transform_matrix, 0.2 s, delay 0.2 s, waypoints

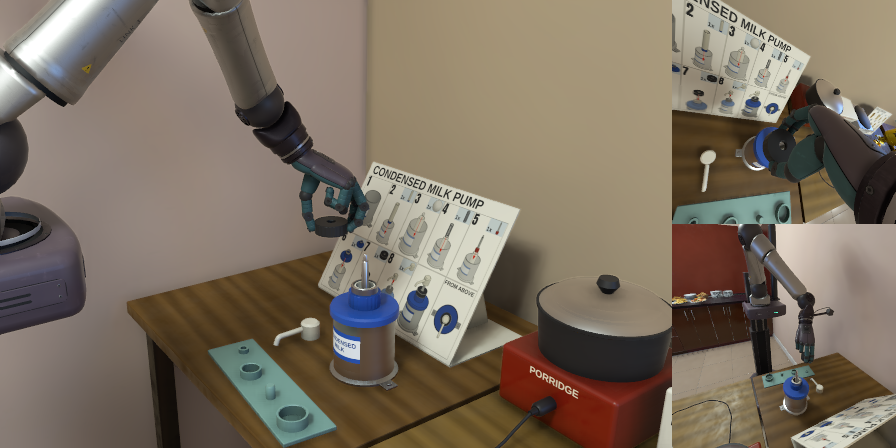R 592 68 257, -1 0 -100, 87 -48 -1, 49, tips 15 15 124, 24 79 125, 6 79 125, -10 43 56, -22 42 51. Base. Camera -54 -857 644, 55 77 -33, 81 -58 0
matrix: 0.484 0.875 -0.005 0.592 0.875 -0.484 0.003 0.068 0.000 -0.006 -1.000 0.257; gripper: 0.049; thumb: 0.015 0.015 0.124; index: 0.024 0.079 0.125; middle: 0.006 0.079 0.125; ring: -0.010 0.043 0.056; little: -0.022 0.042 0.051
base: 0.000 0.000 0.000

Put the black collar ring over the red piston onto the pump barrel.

matrix: 0.400 0.916 0.002 0.618 0.916 -0.400 0.003 0.006 0.004 0.000 -1.000 0.245; gripper: 0.034; thumb: 0.016 0.036 0.121; index: 0.023 0.068 0.124; middle: 0.006 0.066 0.122; little: -0.021 0.042 0.051
base: -0.001 0.000 0.000
